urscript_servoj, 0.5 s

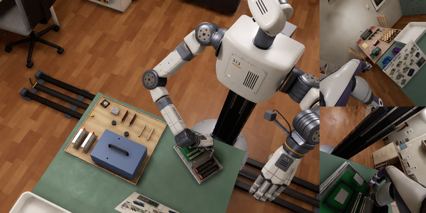R joints 39 27 -80 94 90 -70 -111, 300 7 37, 3 32 -95, -94 33 9, 9, tips 13 34 124, 23 58 125, 5 58 125, -10 40 60, -22 40 55. L joints 109 54 -66 104 82 -102 47, 523 260 602, 0 0 -100, -100 0 0, 96, tips 15 12 123, 21 -106 124, 4 -106 125, -13 -107 122, -28 -104 102. Torso joints 783. Base. Camera 954 171 1487, -42 -30 -86, -62 79 3
servoj([0.6737, 0.4690, -1.3952, 1.6463, 1.5626, -1.2200, -1.9414]) # right
rq_move(232) # right
set_thumb([0.013, 0.034, 0.124]) # right
set_index([0.023, 0.058, 0.125]) # right
set_middle([0.005, 0.058, 0.125]) # right
set_ring([-0.010, 0.040, 0.060]) # right
set_little([-0.022, 0.040, 0.055]) # right
servoj([1.9003, 0.9416, -1.1479, 1.8091, 1.4275, -1.7717, 0.8146]) # left
rq_move(0) # left
set_thumb([0.015, 0.012, 0.123]) # left
set_index([0.021, -0.106, 0.124]) # left
set_middle([0.004, -0.106, 0.125]) # left
set_ring([-0.013, -0.107, 0.122]) # left
set_little([-0.028, -0.104, 0.102]) # left
set_torso([0.783])
set_base([0.000, 0.000, 0.0000])

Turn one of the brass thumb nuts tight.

servoj([0.8719, 0.1461, -1.6087, 1.3449, 1.5902, -1.7090, -2.5587]) # right
rq_move(219) # right
set_thumb([0.014, 0.031, 0.124]) # right
set_index([0.023, 0.056, 0.125]) # right
set_middle([0.006, 0.061, 0.125]) # right
set_ring([-0.010, 0.040, 0.066]) # right
set_little([-0.021, 0.039, 0.060]) # right
servoj([1.9023, 0.9407, -1.1474, 1.8120, 1.4284, -1.7741, 0.8176]) # left
set_base([0.000, 0.000, 0.0002])
